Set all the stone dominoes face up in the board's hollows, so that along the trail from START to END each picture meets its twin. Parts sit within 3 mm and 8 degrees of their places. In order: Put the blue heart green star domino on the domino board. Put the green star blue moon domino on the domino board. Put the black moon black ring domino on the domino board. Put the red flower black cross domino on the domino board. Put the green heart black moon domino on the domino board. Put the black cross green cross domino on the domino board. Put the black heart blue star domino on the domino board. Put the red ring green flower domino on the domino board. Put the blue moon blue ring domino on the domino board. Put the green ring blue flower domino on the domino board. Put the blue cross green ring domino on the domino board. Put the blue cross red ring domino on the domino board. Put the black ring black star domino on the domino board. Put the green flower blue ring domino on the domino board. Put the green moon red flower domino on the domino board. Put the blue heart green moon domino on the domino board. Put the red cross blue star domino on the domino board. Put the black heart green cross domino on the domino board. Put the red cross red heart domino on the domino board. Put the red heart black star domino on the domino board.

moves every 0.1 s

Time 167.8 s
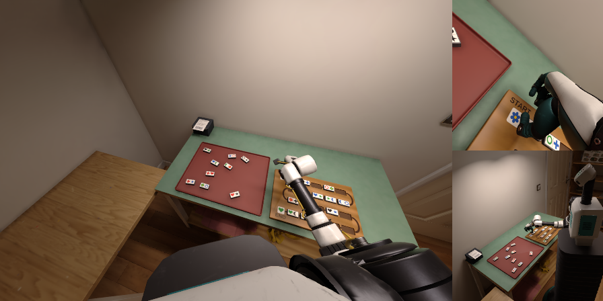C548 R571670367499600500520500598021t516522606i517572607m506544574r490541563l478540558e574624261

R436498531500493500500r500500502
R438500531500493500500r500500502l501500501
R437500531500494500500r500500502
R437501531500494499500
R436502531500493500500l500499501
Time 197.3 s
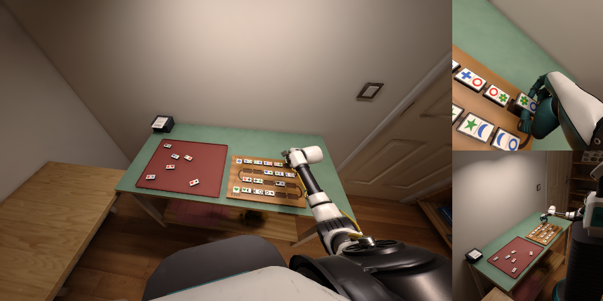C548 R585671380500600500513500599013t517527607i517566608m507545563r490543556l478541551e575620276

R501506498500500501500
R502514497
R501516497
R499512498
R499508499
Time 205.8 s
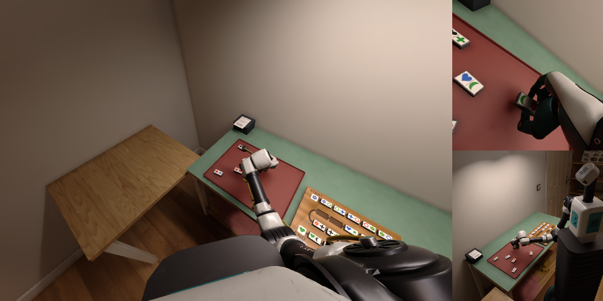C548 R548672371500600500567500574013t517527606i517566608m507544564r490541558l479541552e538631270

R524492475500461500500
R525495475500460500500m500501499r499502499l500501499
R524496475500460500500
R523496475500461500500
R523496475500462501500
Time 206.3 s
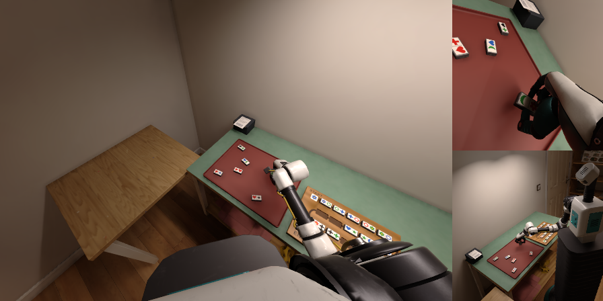C548 R561669357501600500497500600014t517527606i517566608m507546563r490543556l478542550e572627254

R524497476500462501500
R523497477500464501500
R522497479500466501500
R520498481500468501500
R520499482499470500500
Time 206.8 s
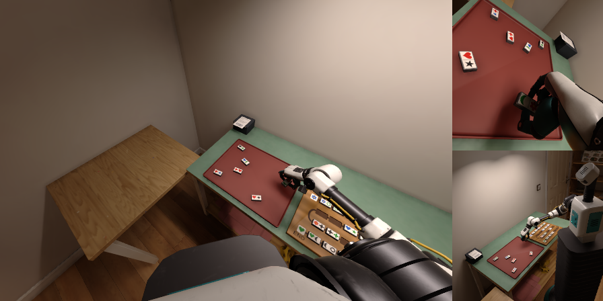C548 R572668345500600501438500578014t517527606i517566608m507546563r490543556l478542550e604601252

R520499483499472500500
R520499483500472500500
R520499482500471500500
R521498481500469500500
R523498480499466500500
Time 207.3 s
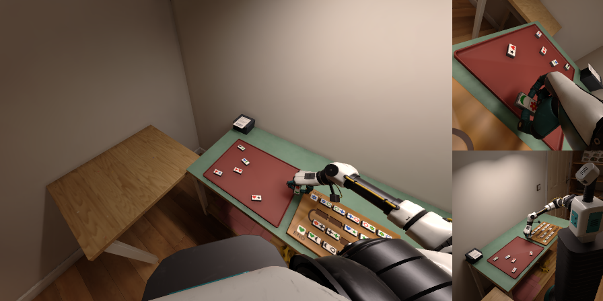C548 R582669336500600501407500536014t517527606i517566608m507546563r490543556l478542550e613585258

R525499477499463500500
R525501476499461500500
R526501475499460500500
R526501475499460500500
R526501475499461499500
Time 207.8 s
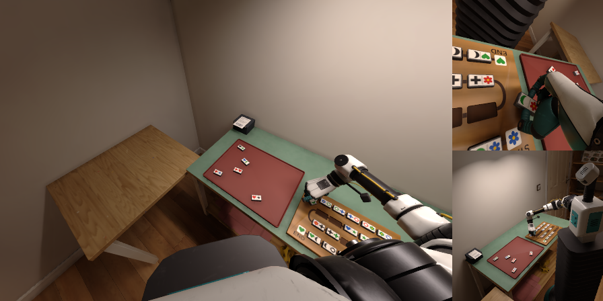C548 R593669325499600501403500476014t517527606i517566608m507546563r490543556l478542550e610590262

R524502476499462499500
R523502477499465499500
R519502481499471499500
R514501486499480499500
R508500492499488499500
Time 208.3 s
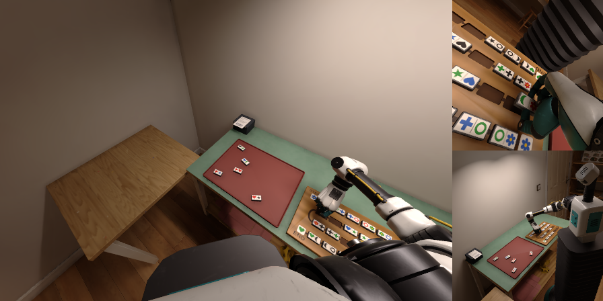C548 R605671314499600501436500423014t517527606i517566608m507546563r490543556l478542550e607594262

R503499496
R500498499500499499500
hold
hold
R500506499499500499500
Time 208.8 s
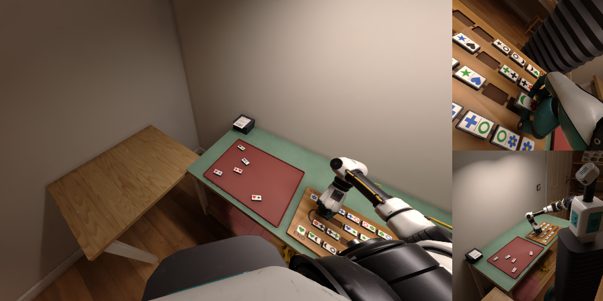C548 R606671313500600500439500420014t517527606i517566608m507546563r490543556l478542550e607594262

R500514499498499498500
R499517499
R498513500
R499509500
R499505500
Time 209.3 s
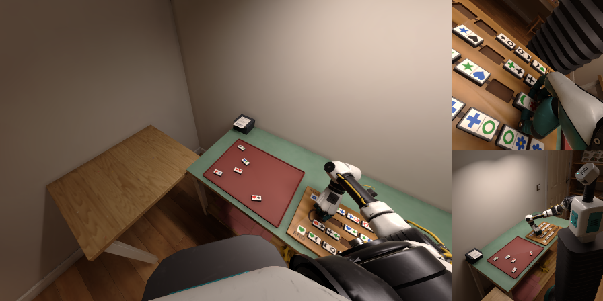C548 R606678312501600499440500420014t517527606i517566608m507546563r490543556l478542550e601603263

R499504499
R499503499
R499502500
R499500500
hold
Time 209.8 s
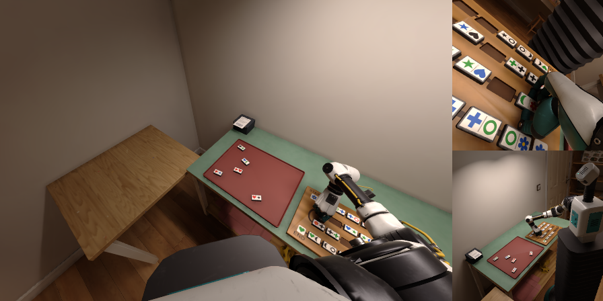C548 R606680312501600499440500420014t517527606i517566608m507546563r490543556l478542550e599604264

hold
R499499500t500502499i501496499
Rt500500499i500499500
R499498500t500498500i500502500
R499496500t499497500i499503500
R499492500
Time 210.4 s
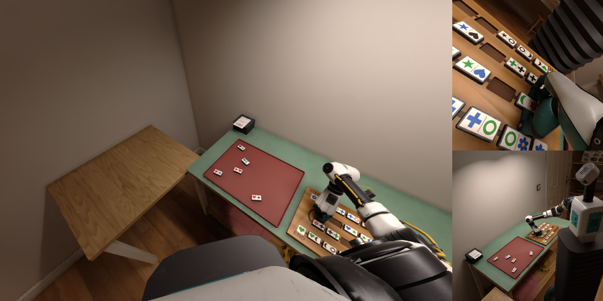C548 R606680312501600499440500420016t517526606i517568608m507546563r490543556l478542550e600604264

R499487501500501500500
R495481504500506500500t500497500i500503500m500499503r500499502l500499501
R489479509500512500500m500498507r500497503l501498505
R481482516500521500500m500498507r500498506l500499504
R475487522500529500500m500499507r500499504l501498504
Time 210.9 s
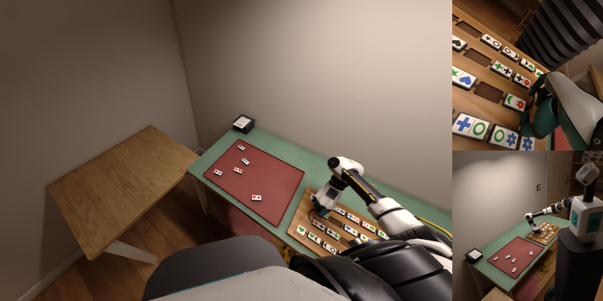C548 R603673315502600499431500427020t516522606i517571608m507544567r490541558l478540553e605597263

R471491527500535501500m500500505l501499504
R469494529500537501500r500500502l501499504
R468496529501538500500r500500502
R468497529501538500500m500500501r500500502
R468497529501538500500r500500502
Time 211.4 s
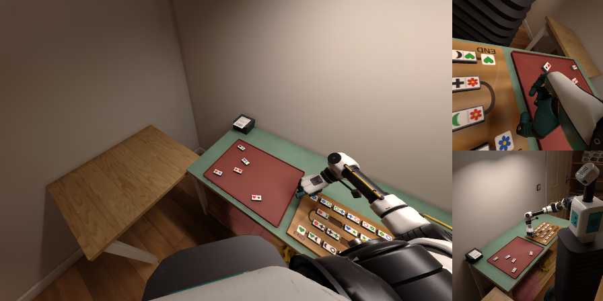C548 R587670330501600498401500488021t517522606i517572608m507543574r490540564l479539559e606595263

R468498530501538501500r500500502l500500501
R468499529501537500500r500500502
R469499528501536500500
R471499527501535500500
R471500526501534500500
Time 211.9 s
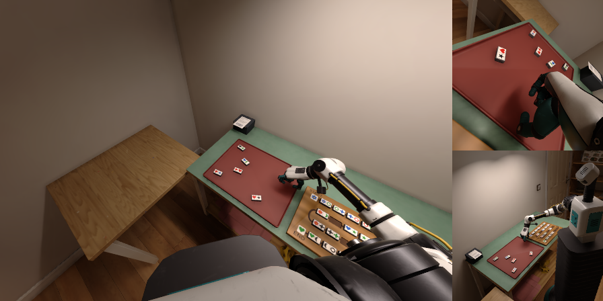C548 R573670344499600498411500546021t517522606i517572608m507543574r490540566l479539560e602602259

R471500526501534499500
R471499527501534499500
R471499527501534499500
R470500527501534499500
R470502527501535499500
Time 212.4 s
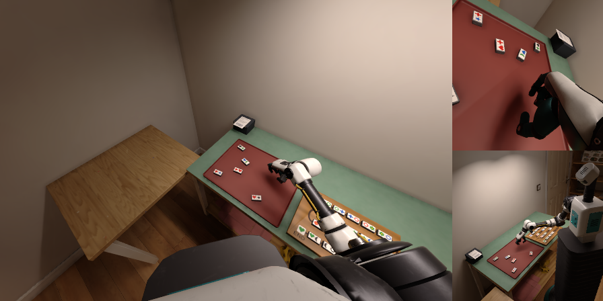C548 R557670359498600499458500591021t517522606i517572608m507543574r490540566l479539560e578623259

R470502528501535498500
R469502529500537498500
R469502528500537498500
R468502529500538498500
R468503528499537498500
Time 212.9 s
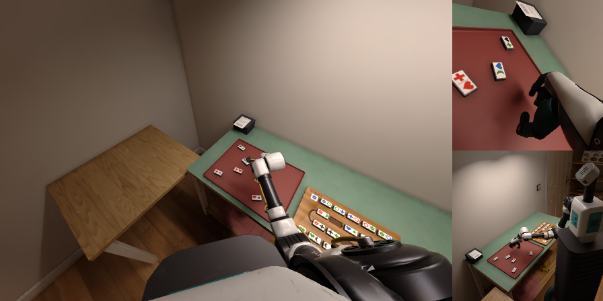C548 R543672373498600500521500598021t517522606i517572608m507543574r490540566l479539560e542631269

R467502528500537499500
R469502527500535499500
R472502524500532498500
R476501521500527498500
R481500514500520499500
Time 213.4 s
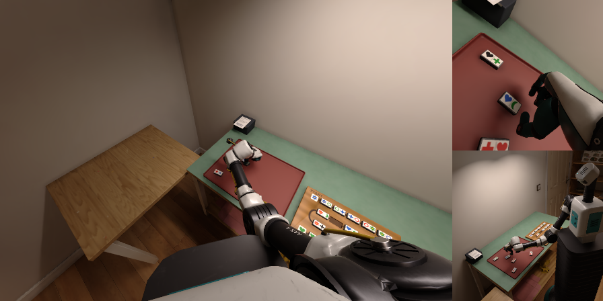C548 R529674386500600500572500570021t517522606i517572608m507543574r490540566l479539560e521620289

R488499508500513500500
R495499503500507500500
hold
hold
R499498499
